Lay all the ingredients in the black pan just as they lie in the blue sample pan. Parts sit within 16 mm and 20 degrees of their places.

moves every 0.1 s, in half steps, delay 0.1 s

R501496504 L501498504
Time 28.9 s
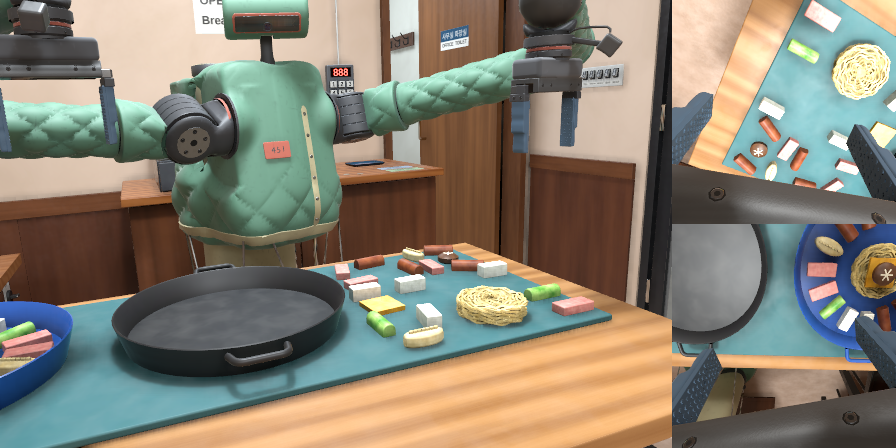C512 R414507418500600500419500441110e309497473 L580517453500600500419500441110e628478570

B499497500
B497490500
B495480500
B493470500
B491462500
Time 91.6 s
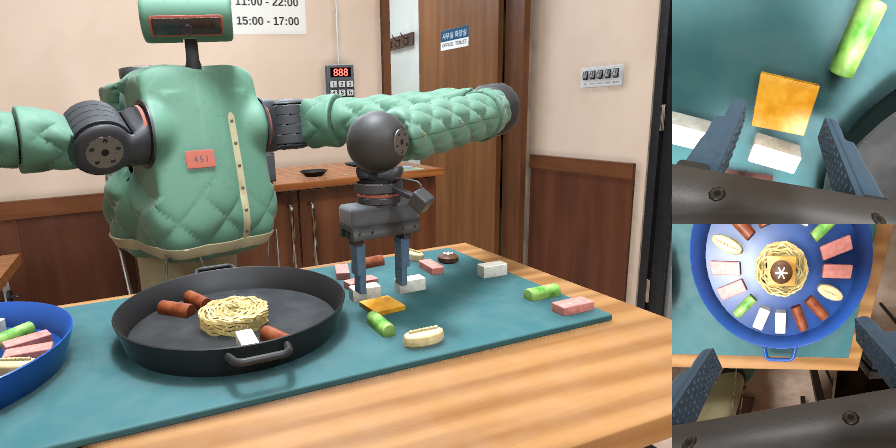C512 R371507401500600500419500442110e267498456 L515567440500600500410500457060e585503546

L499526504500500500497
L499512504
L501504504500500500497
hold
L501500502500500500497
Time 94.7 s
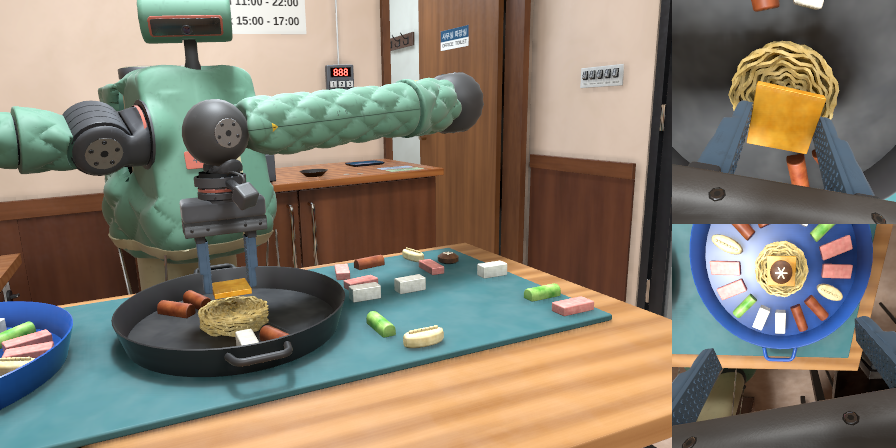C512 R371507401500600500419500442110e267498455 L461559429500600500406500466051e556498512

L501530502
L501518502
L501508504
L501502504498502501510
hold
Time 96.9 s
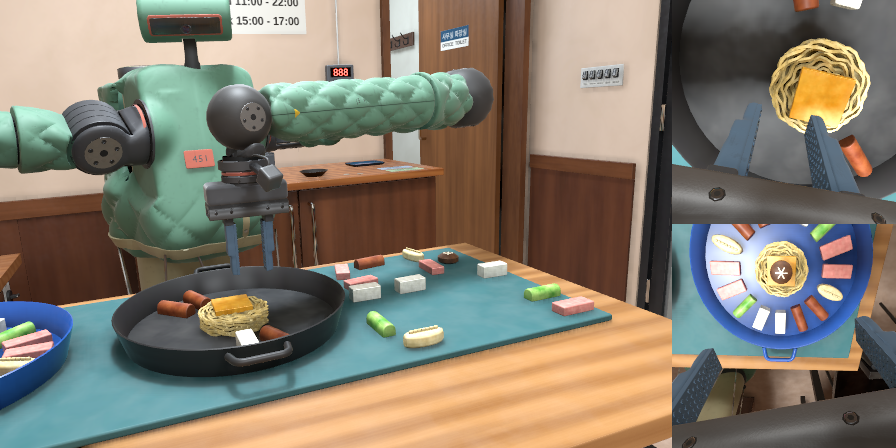C512 R371507401500600500419500442110e267497455 L470555435500600500406500466037e565496520

L594496563
L594498563
L589498561500502500500e555510578
L591498560e551506581
L594496561e548504584
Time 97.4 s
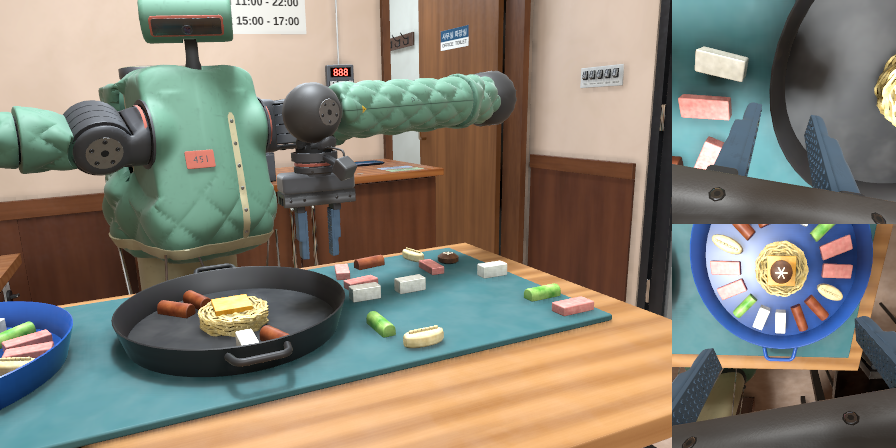C512 R371507401500600500419500442110e267498455 L495555451500600499405500468037e582497542

L592498562e544506585
L594498561e541506588
L592498562502502499500e536506587
L594498561
L592502562500502500500
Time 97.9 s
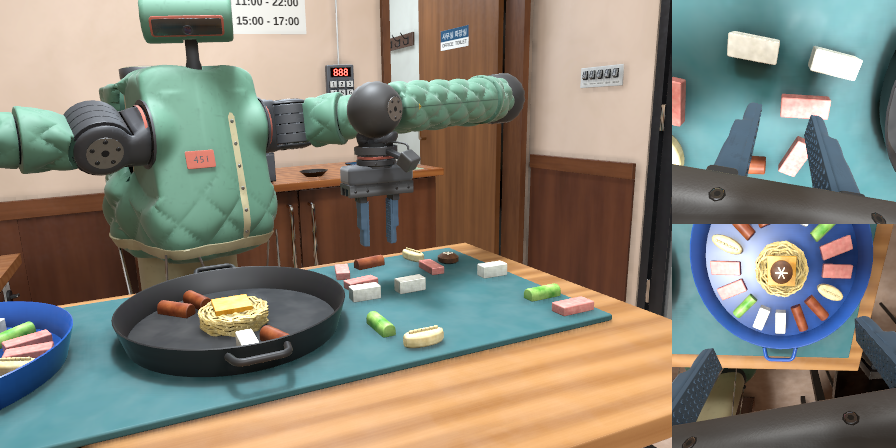C512 R371507401500600500419500442110e267498455 L519555466500600499405500469037e595497567

L589512561
L579524553e518516574
L564536543
L540540526
L518540514
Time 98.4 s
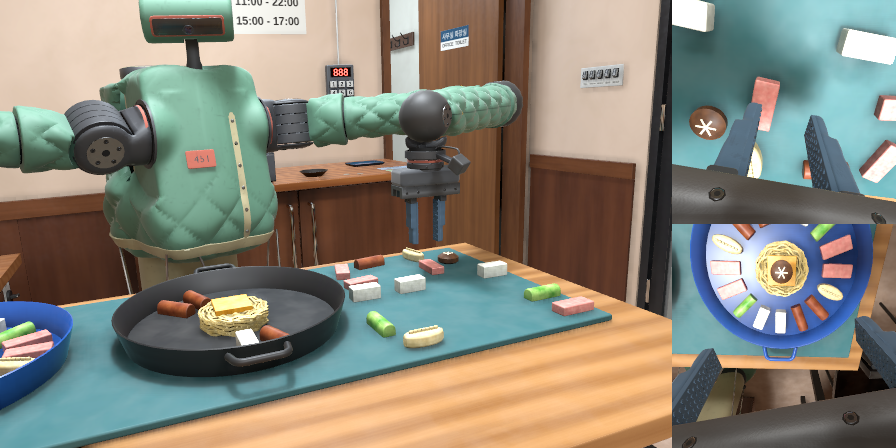C512 R371506401500600500419500442110e267498456 L540560480500600499405500470037e601501590

L505524505
hold
L501496504
hold
L501500504500500500497
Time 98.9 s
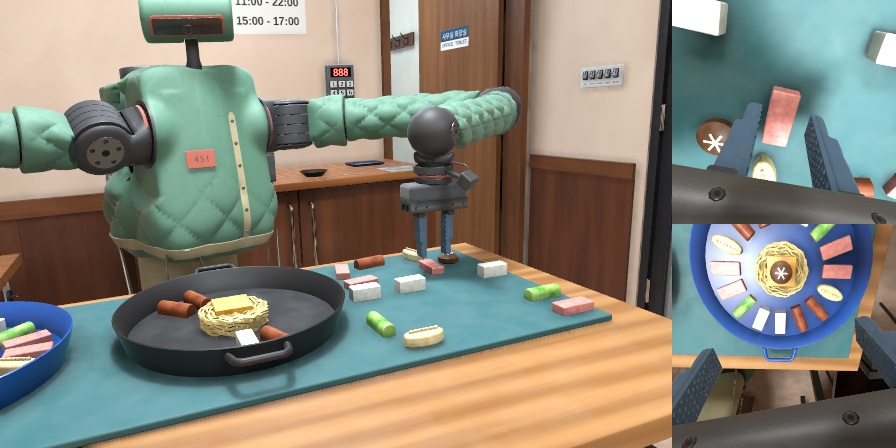C512 R371507401500600500419500442110e267498455 L543565481500600500405500469037e602504593

L501516502500502500496
L501532502
L501534502500500500497
L501526502
L499512502500500500497
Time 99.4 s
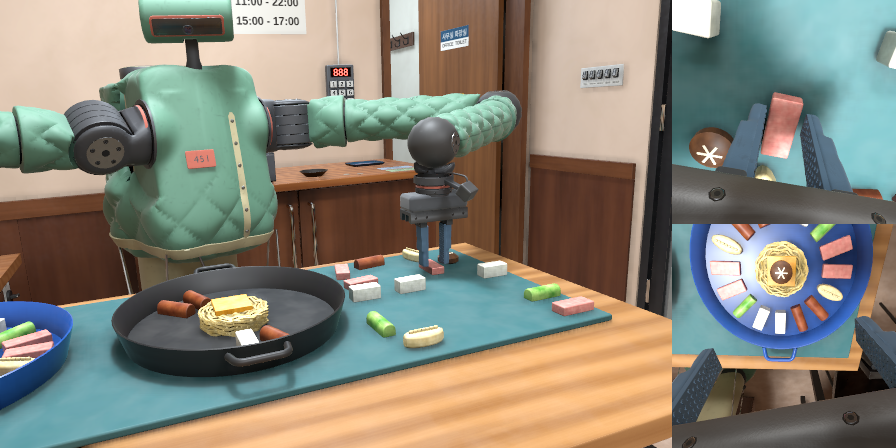C512 R371507401500600500419500442110e267498455 L543571481500600500405500470030e602506593

L499504504
L501500504500500500497
hold
L501500502500500500497
hold
hold
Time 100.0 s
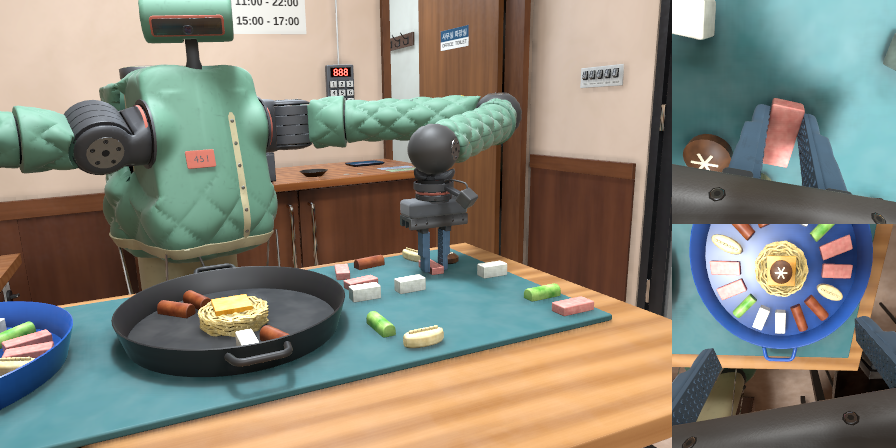C512 R371507401500600500419500442110e267498455 L543573481500600500405500470024e602507592

Re505494495 L501474502e498486494
L499448502e498472492
Re503490497 L496430501498502501500
L489434497500504500500
L469446484500512500500
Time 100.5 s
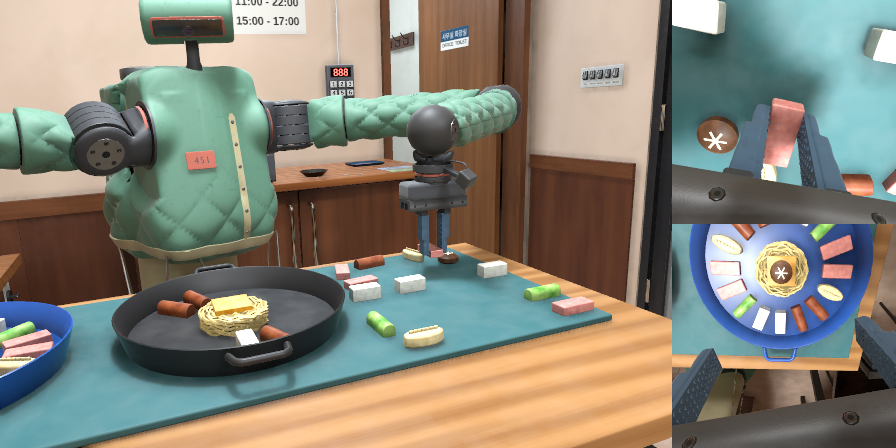C512 R371507401500600500419500442110e267499455 L542563481500600500404500471024e602502593

L445464472500522500500
L424480457500530500500
L407490447500536500500
L400496445500540500500
L400496446500540500500e461498388
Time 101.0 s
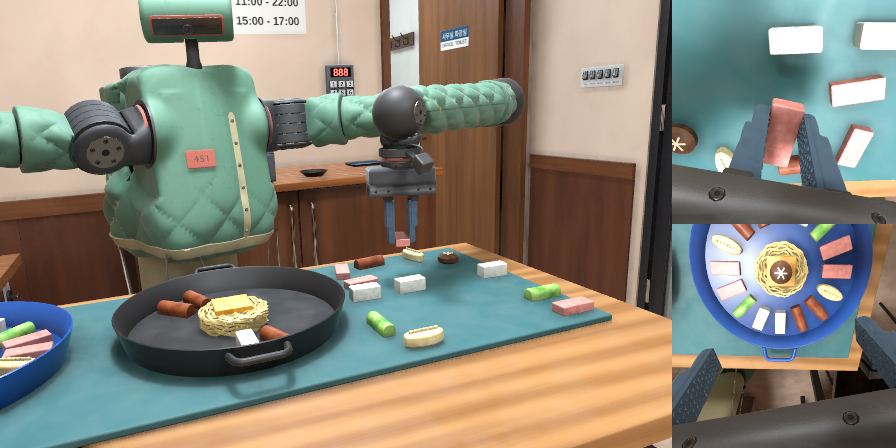C512 R371507401500600500419500442110e267498456 L524556471500600500400500494024e598499576

L400498446498540501500e455494390
L400498446498540501500
L400498446498540501500
L400496445500538500500
L398498445501540502500e436502395
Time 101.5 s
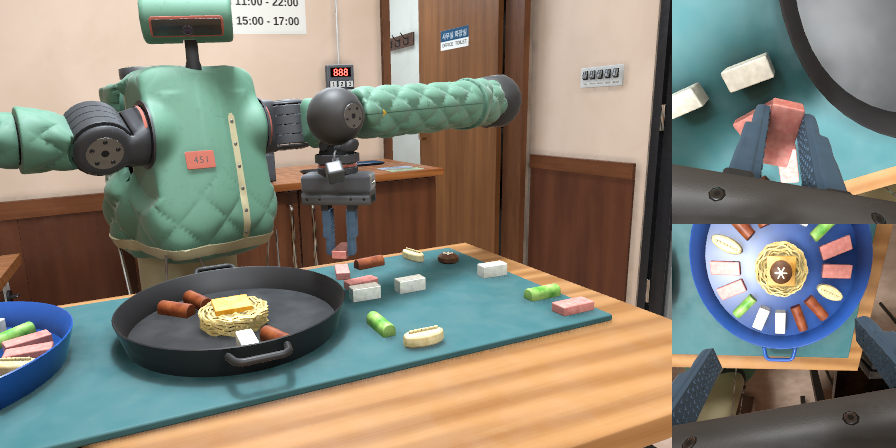C512 R371507401500600500419500442110e267498455 L498556456500600500405500531024e587498550

L402496446499538502500
L400496445498540501500
L403498448498538501500
L400498446498540501500
L402496446498540501500e419504416
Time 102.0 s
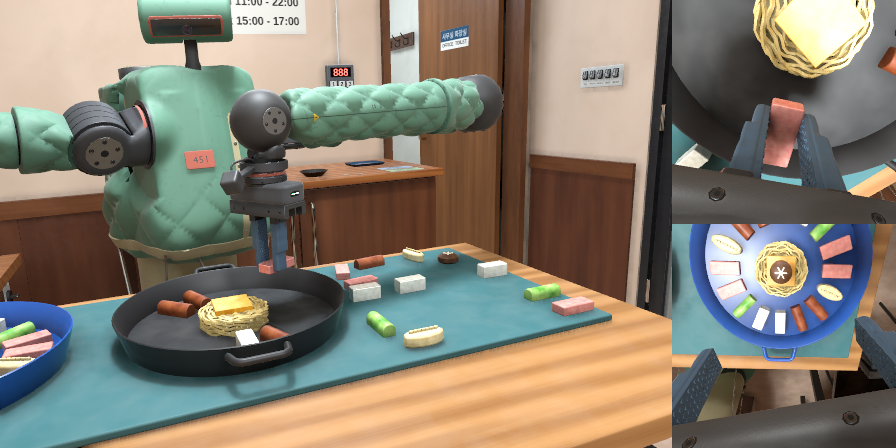C512 R371507401500600500419500442110e267498455 L472556440500600500422500562024e570499525

L402496446500538500500e413502418
L400496446500538500500e407508420
L400500446498538501500e407514426
L403504448498540501500e404512431
L419510456498534501500e416516444
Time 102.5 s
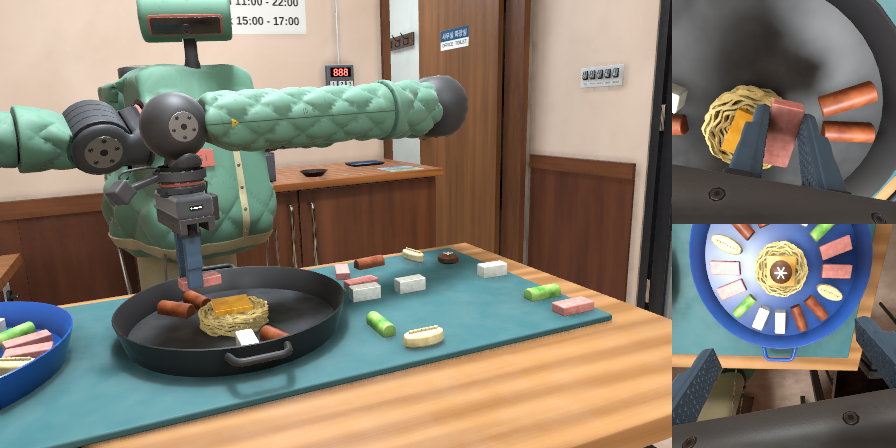C512 R371507401500600500419500442110e267497455 L445557425500600501448499586024e548499505

L434516464498526501500e425520452
L459518478498516501500
L481518493498508501500
L496510499
hold
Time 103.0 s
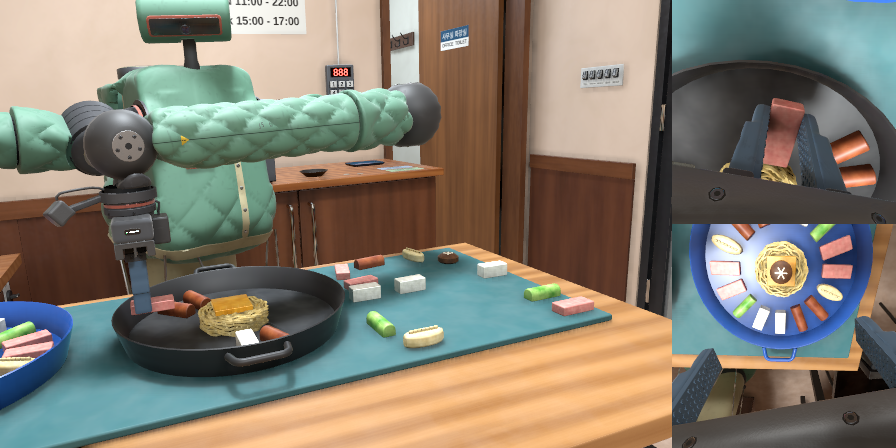C512 R371507401500600500419500442110e267497455 L433562418500600500464500593024e534502496

hold
hold
L501520504
L501542504
L501546504
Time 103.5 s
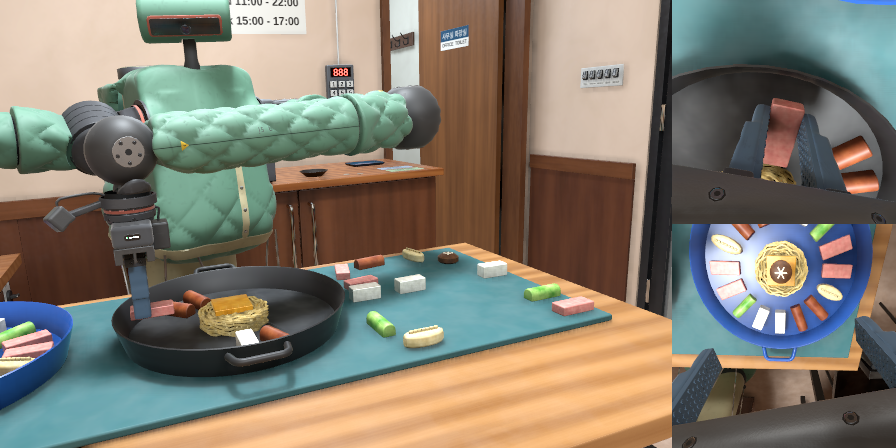C512 R371507401500600500419500442110e267497455 L433565418500600500464500593024e534503495

L501532502
L501514502
L501504504500500500506
L501500504
hold
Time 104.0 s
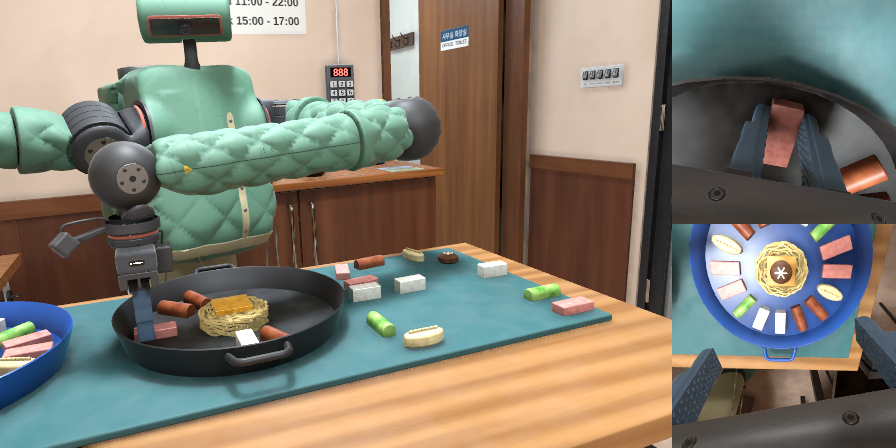C512 R371507401500600500419500442110e267497455 L433571418500600500464500593027e533508495

hold
hold
hold
Re503496497 L501472502e490488494
L501448502e488474493
L504436505
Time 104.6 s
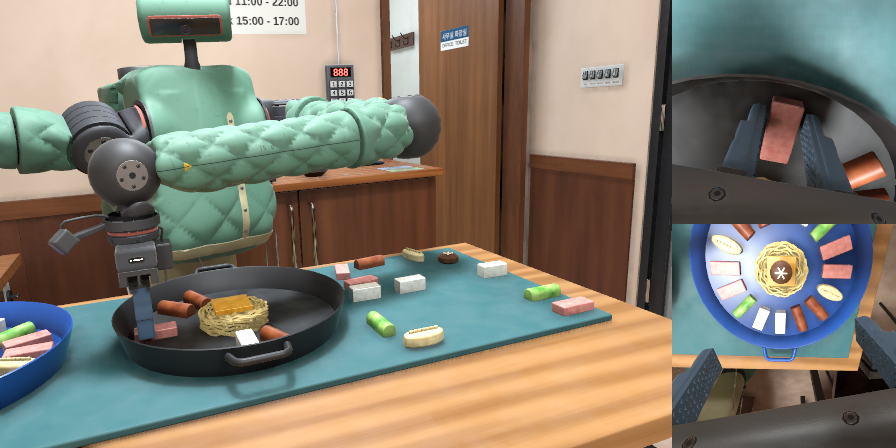C512 R371507401500600500419500442110e267497455 L433568418500600500464500593030e534507495

L511440511500500500507
L533454522500498500500
L555464535
L578480551500496500500e565494542
L591490560e574496552
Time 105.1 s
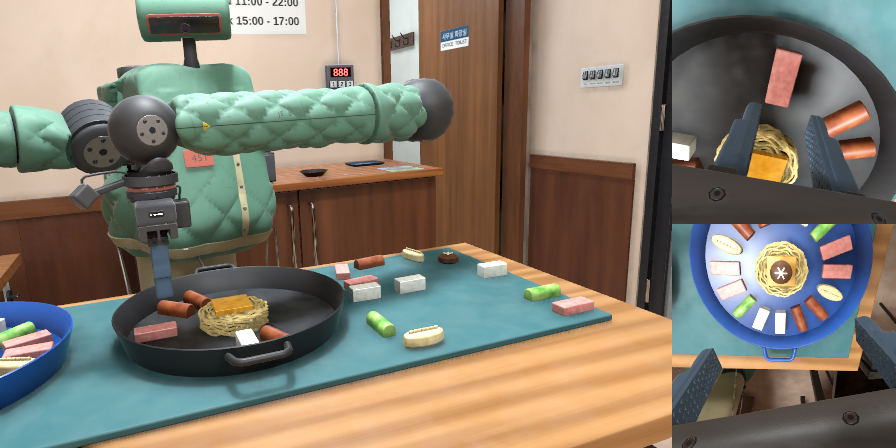C512 R371507401500600500419500442110e267497455 L441557423500600500463500593037e540500500

L599496564500496500500e579502559
L600498564500496500500e581504567
L603498565500496500500
L601498566502496499500
L599496566502496499500
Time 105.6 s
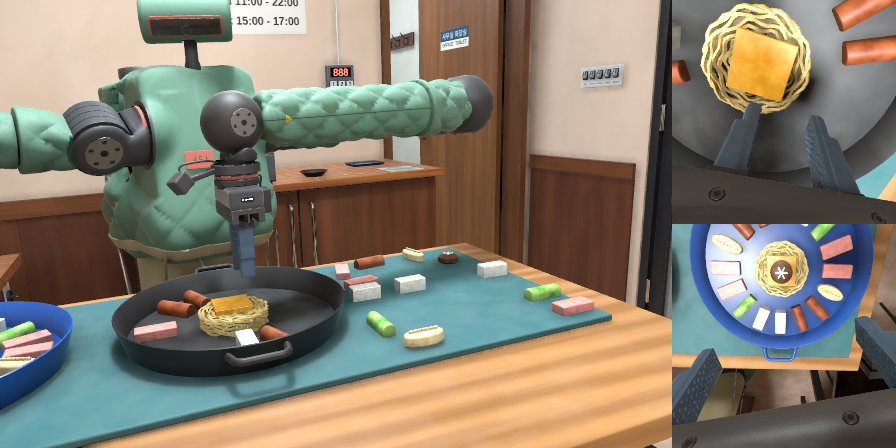C512 R371507401500600500419500442110e267498455 L467556440500600499459500591037e563499518

L599498566502496499500e570506582
L600498564500496500500e567504587
L598498562500496500500e559502586
L599502564502496499500
L598506562502496499500
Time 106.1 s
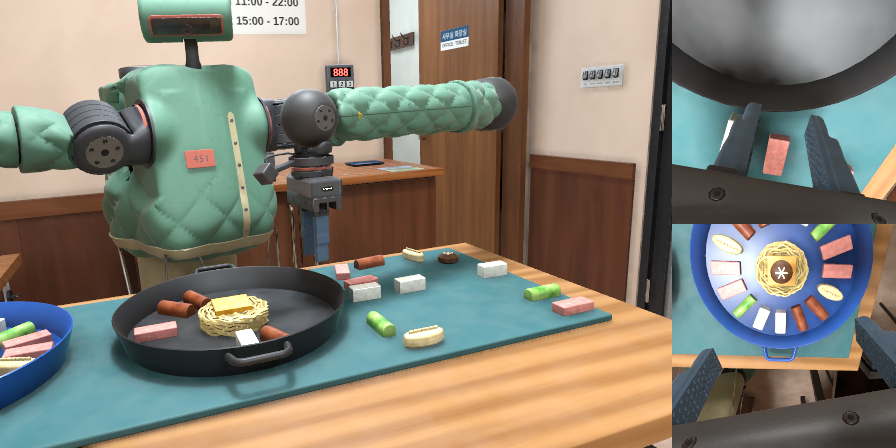C512 R371507401500600500419500442110e267498455 L493557456500600500456500590037e582499542

L583518554500496500500
L568530544500496500500
L541534528
L519532516e505516511
L506520507
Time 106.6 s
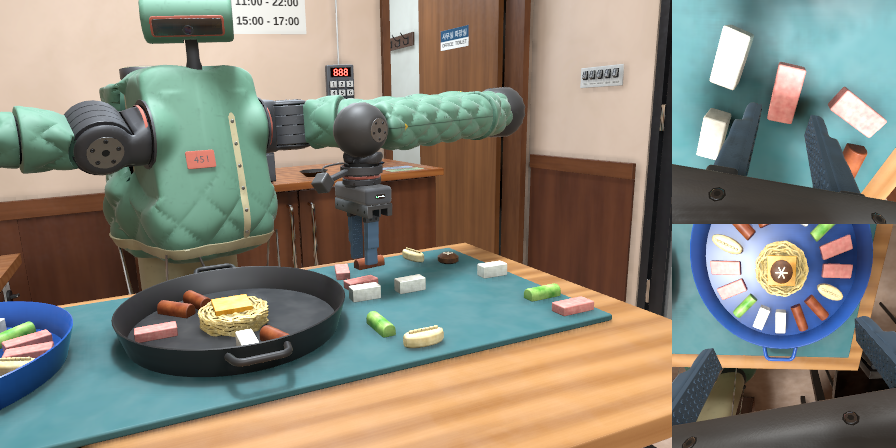C512 R371506401500600500419500442110e267498456 L510563467499600500454500589037e593504562

hold
hold
hold
L501514502500500500497
L501532502500502500496
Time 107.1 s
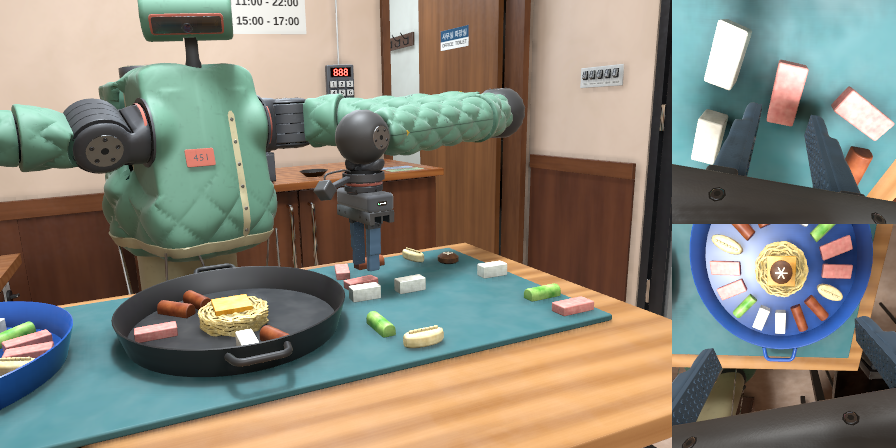C512 R371507401500600500419500442110e267497456 L511565467500600500454500589037e594505563

L501536502500502500497
L501526502
L501514502499500498497
L501504502
L501500502500500500497
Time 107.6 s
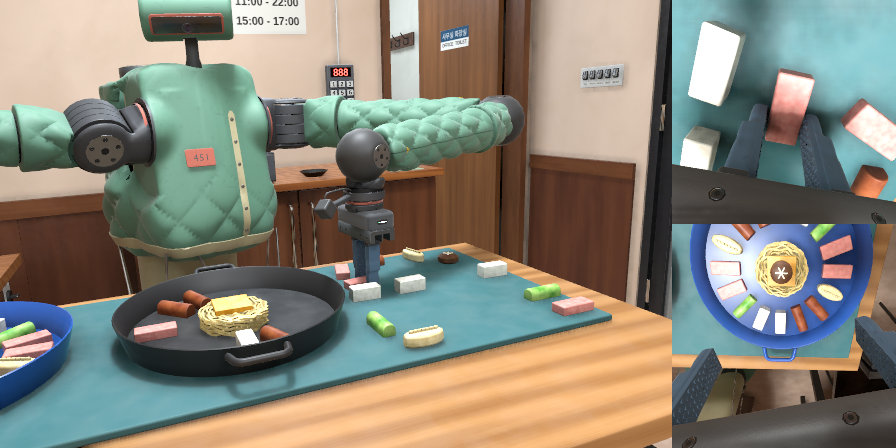C512 R371507401500600500419500442110e267497456 L511573467500600500454500589028e593509562

hold
L501498504498500501497
hold
hold
hold
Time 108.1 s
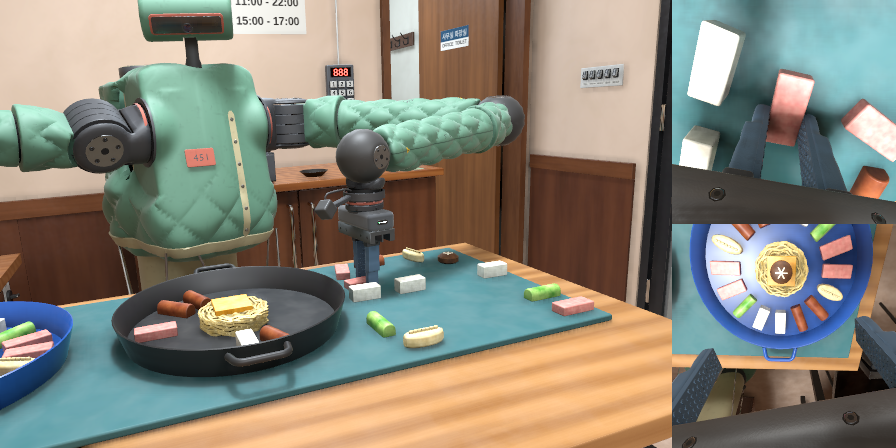C512 R371507401500600500419500442110e267497456 L511573467500600500454500589024e594509563

L501472502
L501446502
L496432501500498500500e495468489
L491436498e491464482
L475446486500494500500
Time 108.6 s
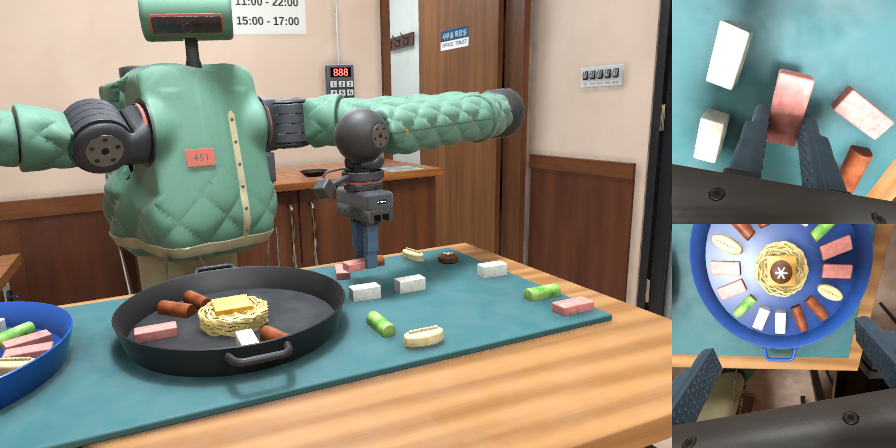C512 R371507401500600500419500442110e267497456 L511563467500600500454500589024e593505563

L458462474500488500500
L438476463500482500500
L426492458500478500500
L421500455500478500500
L422504457500478500500e450500416
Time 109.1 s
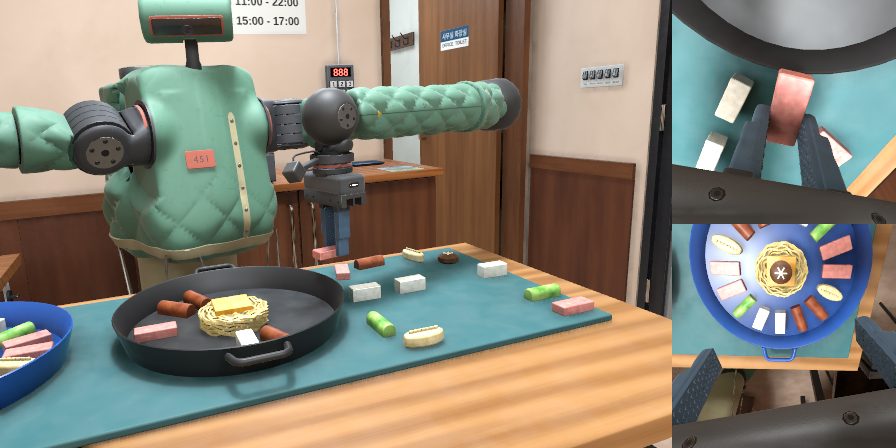C512 R371507401500600500419500442110e267498455 L497557458500600500442500581024e587500549

L434510462498482501500
L446516471498486501500
L469520484500490500500
L486518494
L496510499
